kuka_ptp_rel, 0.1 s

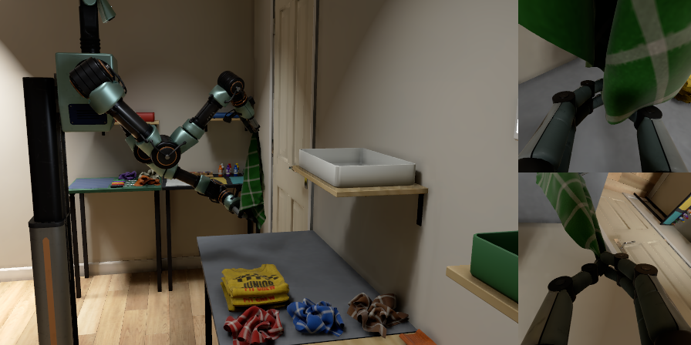R joints 36 -14 105 20 -105 -89, 617 -44 1268, 48 55 -69, -38 83 41, 0, tips 0 -6 146, 12 3 147, -12 6 147. L joints 24 -8 41 78 -45 -16, 624 -20 917, 54 -77 -35, -82 -58 0, 0, tips 0 8 147, 12 -4 148, -12 -5 147. Torso joints 891. Base. Camera 209 -1703 1413, 25 95 -18, 97 -25 1

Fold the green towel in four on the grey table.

L: GRIP(0.5)
L: SET_thumb({thumb_x 0.0, thumb_y 2.6, thumb_z -0.7})
L: SET_index({index_x 0.0, index_y 1.6, index_z -0.5})
L: SET_middle({middle_x 0.0, middle_y -3.1, middle_z -0.7})
